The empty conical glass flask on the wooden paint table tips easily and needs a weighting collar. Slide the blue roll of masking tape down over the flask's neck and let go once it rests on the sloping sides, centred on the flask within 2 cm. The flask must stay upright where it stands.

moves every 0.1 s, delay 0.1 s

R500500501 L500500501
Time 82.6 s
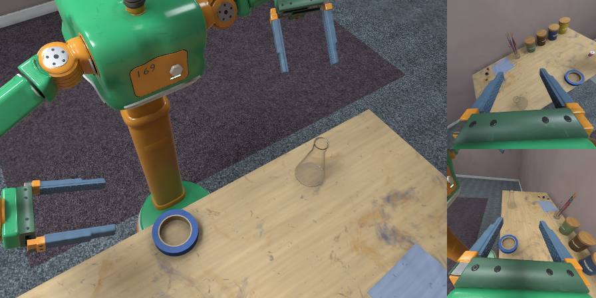C555 R451632318587537532536496407080e385624346 L539612376515556419401514491080e544611461

hold
L502503500500500501500
L506507496499500503500
L509513492499501506500
L511520488499502507500
L511527484499502508500e508525489
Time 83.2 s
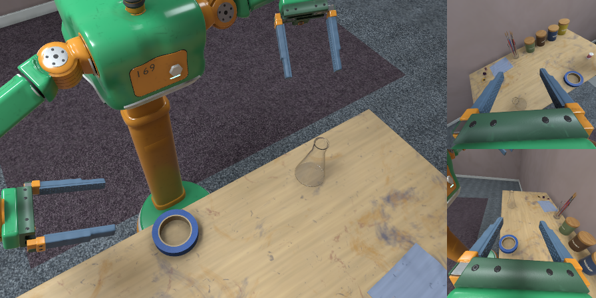C555 R451632318587537532536496407080e385624346 L541615373512556418401509492080e546614460

L508534479500503509500e508529484
R499500502 L502541474501505509500e507532478
L494549469502507509500e505535474
L484557464503508508500e501537469
L472563461505510507500e498536464
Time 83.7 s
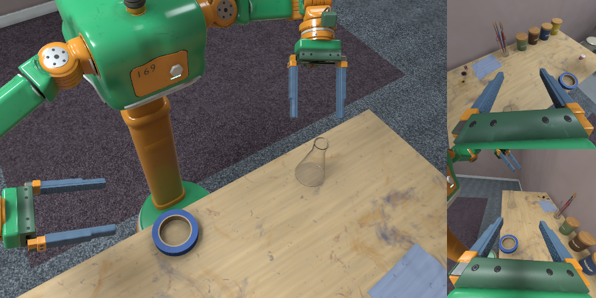C555 R451632318587537532536496407080e385625346 L544635361495558419400492500080e549630451

L458564461507513504500e494534459
L446562464507516501500e490530457
L435557469506518498500e486526458
L430551476505519495500e484521460
L429544483503520493500e482516462
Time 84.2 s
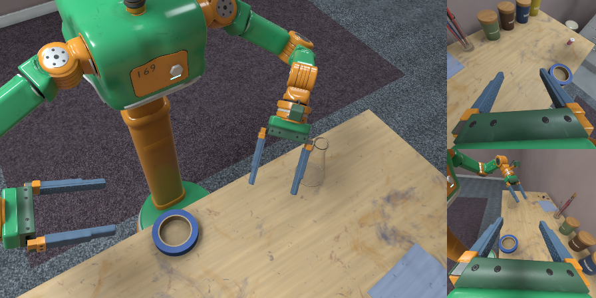C555 R451632318587537532536496407080e385624346 L521667341472565430404485523080e544647430

L434537490502520492500e481512466
L443530495501518491500e482509471
L453523498500515492500e484506476
L465517500500511494500e487504482
L478510502500508496500
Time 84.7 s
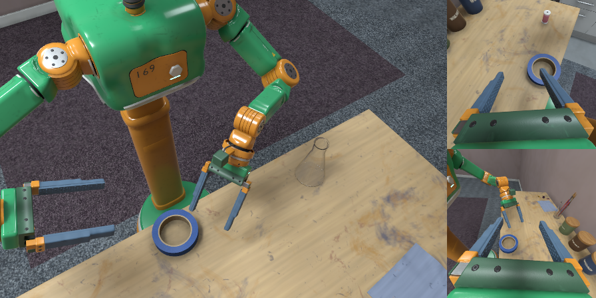C555 R451632318587537532536496407080e385624346 L488686335462573443415497553080e535653413

L491504502
hold
hold
hold
hold
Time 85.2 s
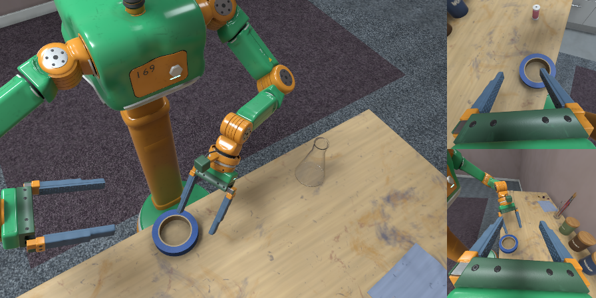C555 R451632318587537532536496407080e385624346 L482689335461574446419500559080e532654411

hold
L500500502
L500499503
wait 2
L500501501500500500483
L498507499
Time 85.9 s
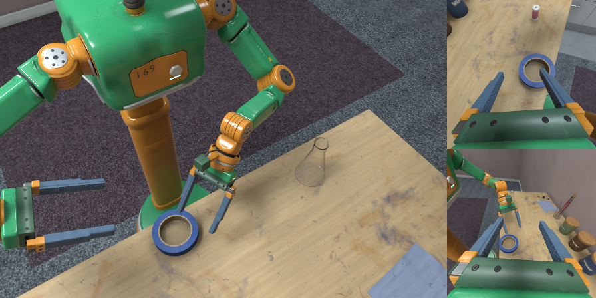C555 R451632318587537532536496407080e385624346 L482689335460574446419500558080e533654411

L496514496499500500477
L494520493
L493523492500500499487
L494523492500500499500
L494520494
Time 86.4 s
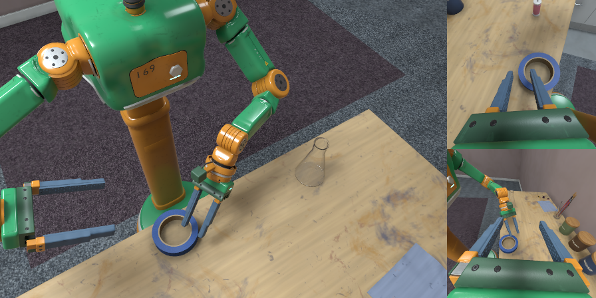C555 R451632318587537532536496407080e385624346 L480697332461574446419500558034e529657409

L496515496
L497511497
L499506499
hold
hold
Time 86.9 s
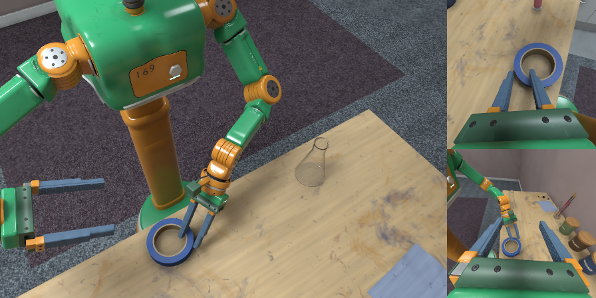C555 R451632318587537532536496407080e385624346 L477704329461574445419500559034e525659408

L502502502500500500466
hold
hold
hold
hold
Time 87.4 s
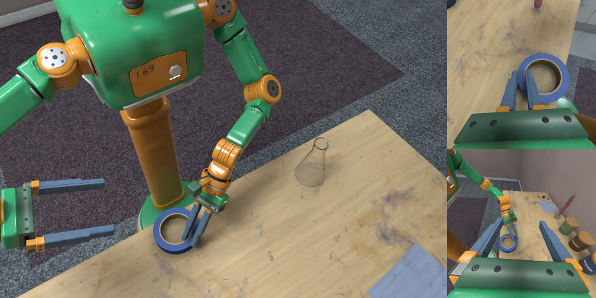C555 R451632318587537532536496407080e385624346 L478704329460573445419500559015e525659408

hold
L502493502
L504483503
L509472506500499500500
L516466510500497500500
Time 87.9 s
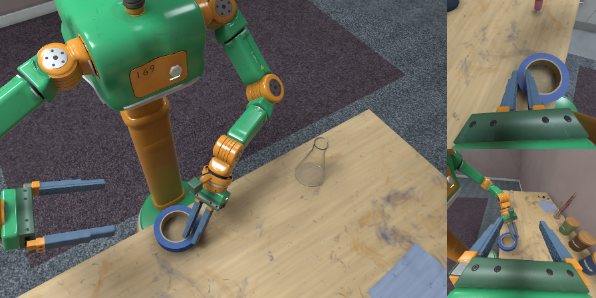C555 R451632318587537532536496407080e385625346 L479699330461574445419500558015e526658408

L525463516500493500500
L533462521500489501500
L540465525500487501500
L544468526500486500500
L545472527500485500500
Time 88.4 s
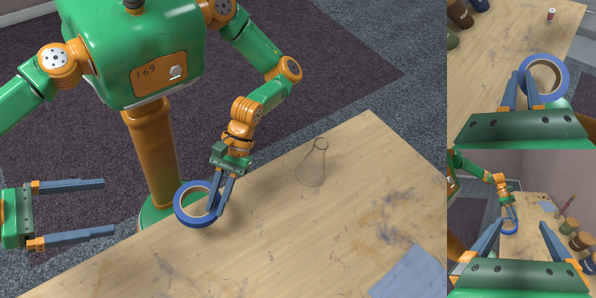C555 R451632318587537532536496407080e385624346 L495681339470574439410500544015e537652416

L546474528500484500500
L547477530500484500500
L548479530500483500500
L549481531500483500500
L550482532501483499500
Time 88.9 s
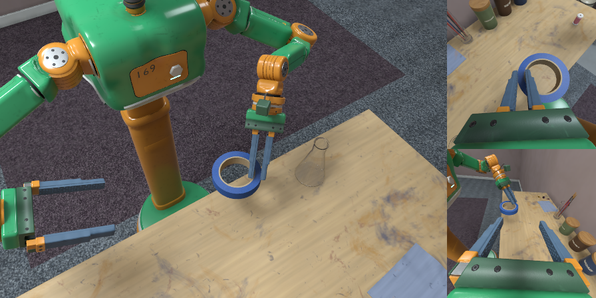C555 R451632318587537532536496407080e385624346 L520668353489574433401500517015e547642435

L550485532501483499500
L550487532500483500500
L549489532500484500500
L549490532500485499500e483447533
L548492531500486499500e481457524
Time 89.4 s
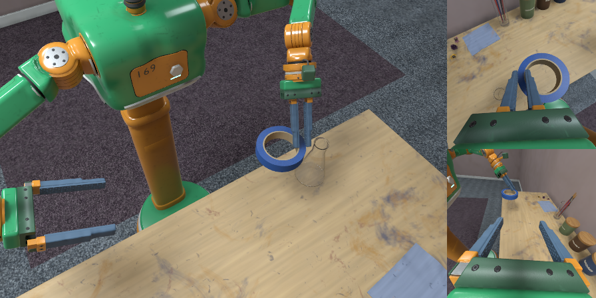C555 R451632318587537532536496407080e385625346 L546661369508574433401500488015e547619458

L546495529500487499500
L540498526501489499500
L534501522501492499500
L527504517500495500500
L519505512500498500500
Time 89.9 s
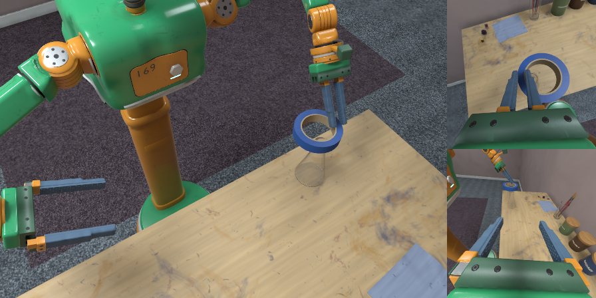C555 R451632318587537532536496407080e385624346 L567660381521574436405501470015e539604467

L511505507
L504504504
L500503502
L499501501
hold
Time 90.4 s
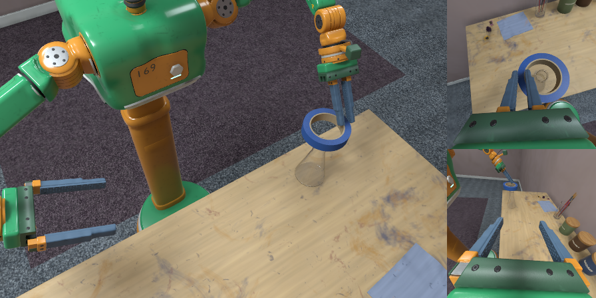C555 R451632318587537532536496407080e385624346 L572662383522574436405501469015e539605467

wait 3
L498499500
hold
hold
L499500501
hold
L499501501
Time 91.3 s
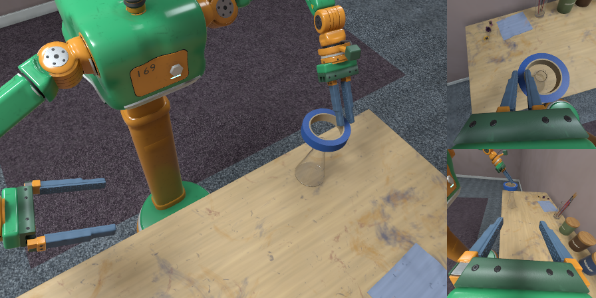C555 R451632318587537532536496407080e385624346 L571662383521574436405501469015e539605467

L500506498
L500513495
L500521495
L500527497
L499532498
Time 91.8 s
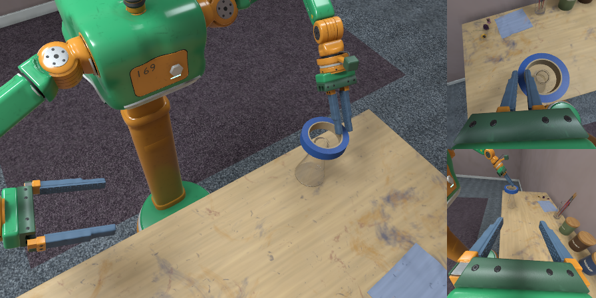C555 R451632318587537532536496407080e385624346 L572669381521574436405501469015e541608465

L499536500
L499536501
L499533502500500501500
L499528501
L499523501500500500500
